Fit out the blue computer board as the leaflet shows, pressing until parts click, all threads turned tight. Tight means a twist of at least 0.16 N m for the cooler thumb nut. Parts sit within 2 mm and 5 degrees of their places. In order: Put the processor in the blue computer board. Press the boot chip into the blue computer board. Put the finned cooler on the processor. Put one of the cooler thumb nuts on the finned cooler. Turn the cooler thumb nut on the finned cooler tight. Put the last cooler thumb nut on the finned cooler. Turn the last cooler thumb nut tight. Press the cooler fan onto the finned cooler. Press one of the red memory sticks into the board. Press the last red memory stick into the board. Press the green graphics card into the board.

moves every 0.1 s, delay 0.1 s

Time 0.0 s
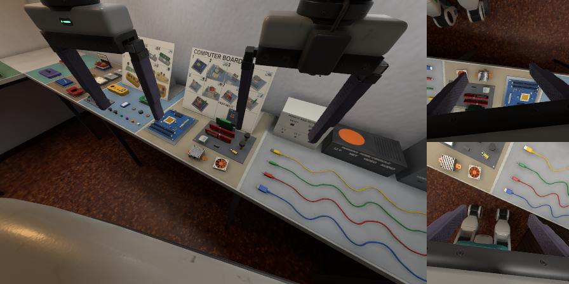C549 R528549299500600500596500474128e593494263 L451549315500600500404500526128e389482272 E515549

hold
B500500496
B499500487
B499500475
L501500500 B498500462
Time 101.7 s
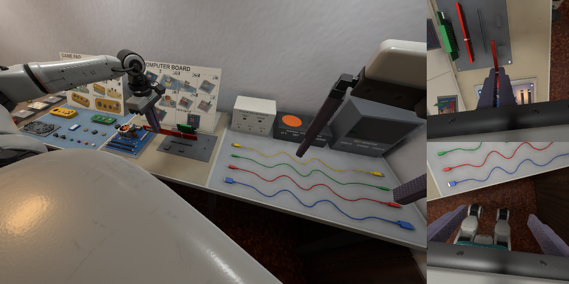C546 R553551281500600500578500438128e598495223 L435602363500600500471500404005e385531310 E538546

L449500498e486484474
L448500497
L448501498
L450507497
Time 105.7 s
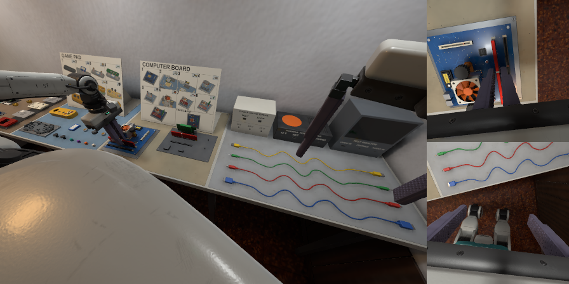C546 R553551281500600500578500438128e598495223 L394617362500600500472500404015e377521294 E538546

L500499499500500500500
hold
hold
L500487500
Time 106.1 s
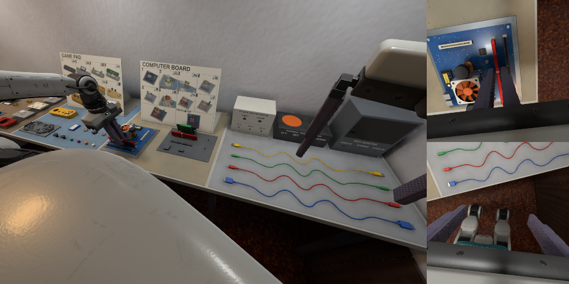C546 R553551281500600500578500438128e598495223 L394617362500600500472500404013e377520294 E538546

R500501500 L503475501500497500500
L511473502500482500500
L520479504500467499503
L527487505500459499500
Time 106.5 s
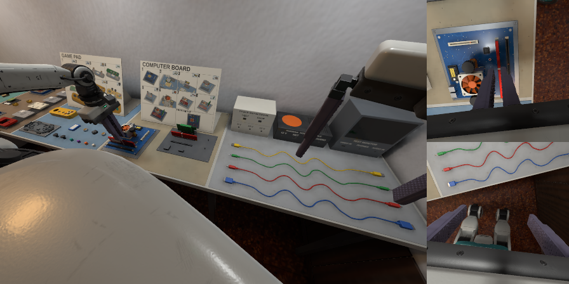C546 R553551281500600500578500438128e598495223 L396608362500600501483501401013e377519293 E538546

L533493506499456500504
L535497506499456500500e505511516
L535499506500456500500
L534500507500455500500
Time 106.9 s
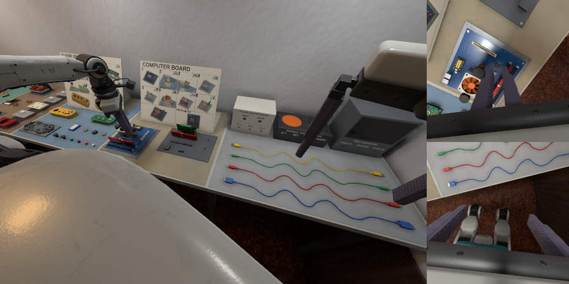C546 R552551281500600500579500438128e598495223 L409604364500600500545500411017e379521298 E538546

L534501506500455500503
L535500506500456500500
L535500506500456499500
L535500507500456499500
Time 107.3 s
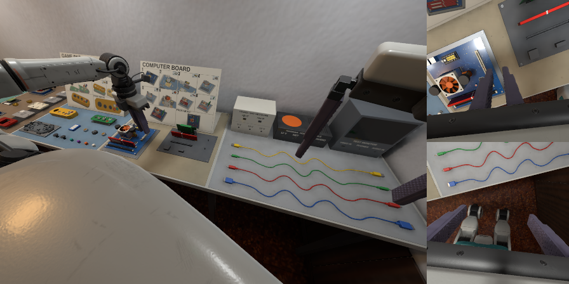C546 R553552281500600500578500438128e598496223 L424605367500600500591500458020e382527306 E538546

L534500507500455500500
L534500506500455500500
L534500506500456500500
L534501506500456500500
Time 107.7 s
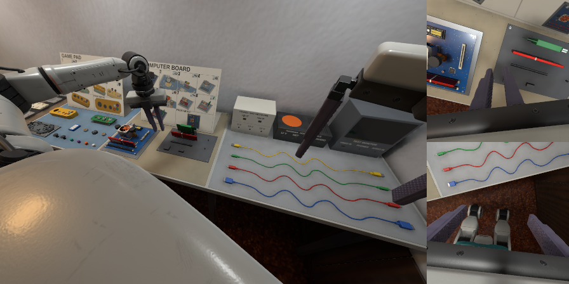C546 R553552281500600500578500438128e598496223 L440604369500600500597500523020e389535314 E538546

L535502506500456500500
L534503506500456500500
L531505506500458500500
L524508505500466500500e518510512
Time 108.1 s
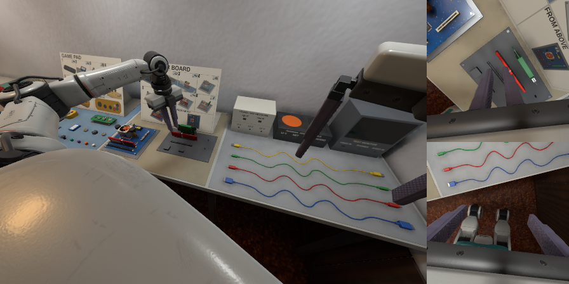C546 R553552281500600500578500438128e598496223 L455605372500600500563500578020e398544323 E538546

L516510503500475500500e512505508
L508510501500486500500
L503508500
L500504500
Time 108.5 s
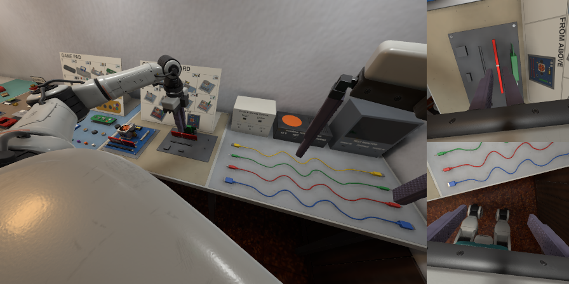C546 R553551281500600500578500438128e598495223 L462609373500600500528500596020e404547326 E538546

hold
hold
hold
L500510500
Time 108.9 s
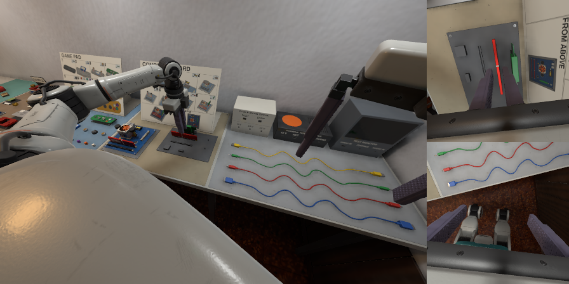C546 R553551281500600500578500438128e598495223 L463610373500600500528500596020e404547326 E538546

L501519500501501500500
L501522500
L500518500
L500511500
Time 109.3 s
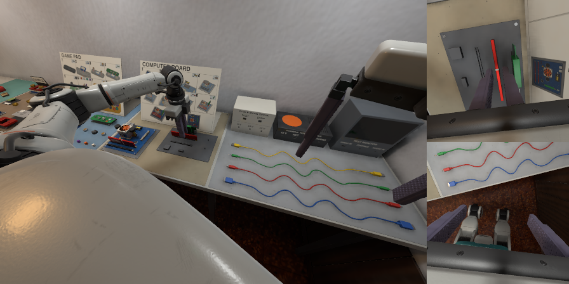C546 R553551281500600500579500438128e598495223 L463617373500600500529500596020e404549326 E538546

L500503500
hold
L500500500500500500480
L500500500
hold
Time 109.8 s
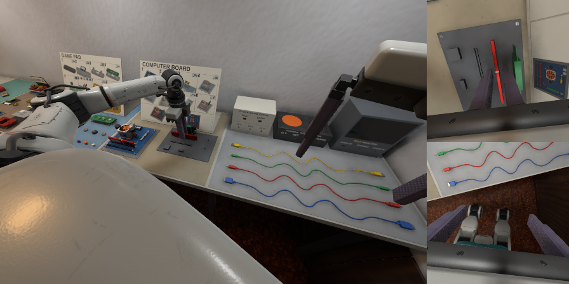C546 R553551281500600500578500438128e598495223 L463619373500600500529500596020e404549326 E538546

hold
hold
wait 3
L500486500
L498472499500502500500
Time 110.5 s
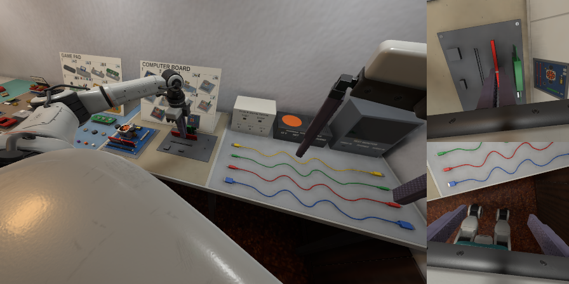C546 R553551281500600500578500438128e598495223 L463619373500600500529500596005e404549326 E538546

L492466498500515500500
L485467496500530501500
L476472494500540500500
L468480492500543500500
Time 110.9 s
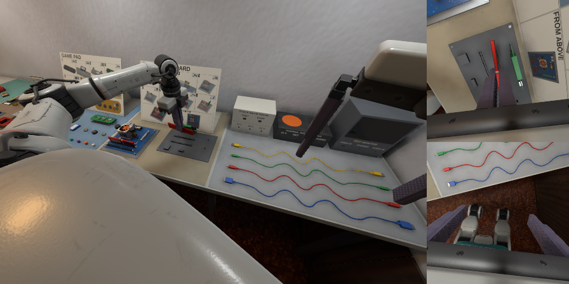C546 R553551281500600500578500438128e598495223 L459606373500600501550499587005e401545325 E538546

L464489490499545500500
L462495490499545501500
L462498491500545501500
L462499490500545500500
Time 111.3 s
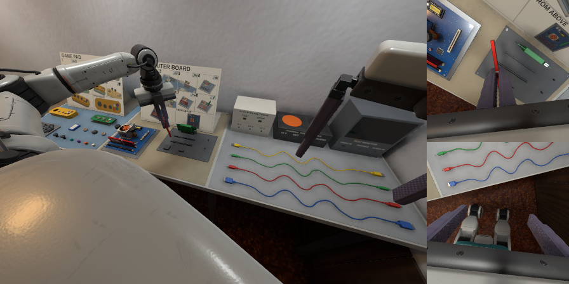C546 R553551281500600500578500438128e598495223 L444600369500600500593500537005e390536316 E538546

L461500490499545500500
L461500490499545500500
L462500490500545500500
L462500490500545500500e488483475
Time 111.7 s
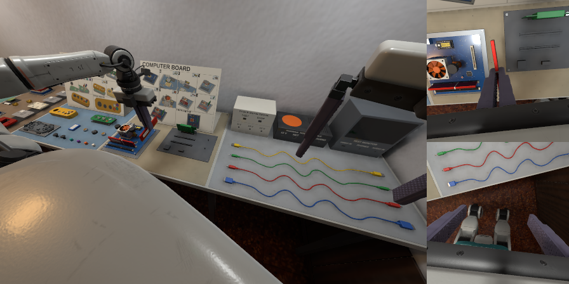C546 R553551281500600500578500438128e598495223 L427600365500600500596500471005e382526305 E538546

L461500490500546500500e489487475
L461500490500546500500e491489477
R500500500 L462502490500545501500
L463506490500545501500
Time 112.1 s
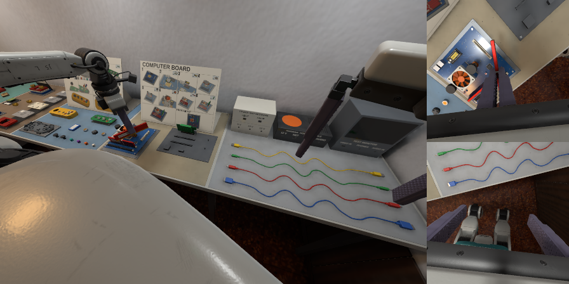C546 R553551281500600500578500438128e598496223 L410600360500600500556500417005e377519294 E538546

L466513491499545500500
L470519493499542500500
L480523495500533501500
L489522497500523501500
